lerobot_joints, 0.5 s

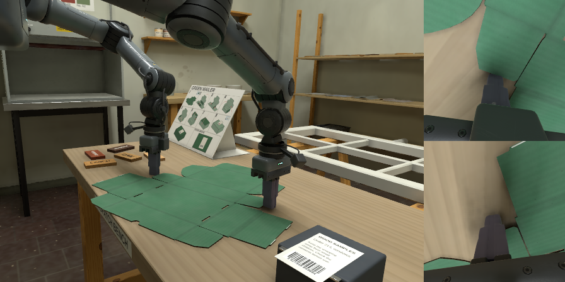R joints 74 18 -107 46 -63 3 17, 596 -233 17, 1 -1 -100, -97 -25 -1, 0. L joints 76 25 -115 95 -61 -14 109, 407 127 15, -2 1 -100, -77 -64 0, 0. Torso joints 489. Camera 124 -830 339, 44 87 -22, 89 -45 2
{"right_j1.pos": 73.7, "right_j2.pos": 18.2, "right_j3.pos": -107.3, "right_j4.pos": 46.1, "right_j5.pos": -62.9, "right_j6.pos": 2.8, "right_j7.pos": 16.6, "right_grip.pos": 0, "left_j1.pos": 76.3, "left_j2.pos": 24.6, "left_j3.pos": -115.1, "left_j4.pos": 94.9, "left_j5.pos": -61.2, "left_j6.pos": -14.3, "left_j7.pos": 108.9, "left_grip.pos": 0, "t1.pos": 489.2}

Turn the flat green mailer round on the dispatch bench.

{"right_j1.pos": 71.8, "right_j2.pos": 24.2, "right_j3.pos": -101.9, "right_j4.pos": 52.1, "right_j5.pos": -64.7, "right_j6.pos": -1.4, "right_j7.pos": 30.4, "right_grip.pos": 0, "left_j1.pos": 78.7, "left_j2.pos": 18.9, "left_j3.pos": -116.6, "left_j4.pos": 76.6, "left_j5.pos": -58.4, "left_j6.pos": -3.9, "left_j7.pos": 82.8, "left_grip.pos": 2, "t1.pos": 489.2}
